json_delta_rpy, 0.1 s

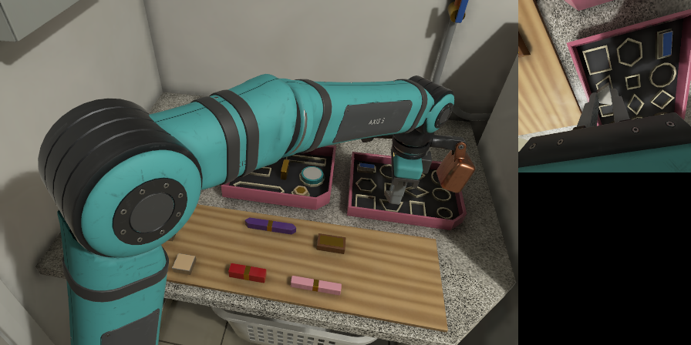R 548 -483 54, 0 0 -100, 99 -10 0, 23. Camera -86 -274 678, 73 10 -68, 11 -99 -2

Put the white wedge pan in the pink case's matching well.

{"arm": {"position": {"x": 0.1, "y": -0.4, "z": -2.8}, "grip": 0.14}}
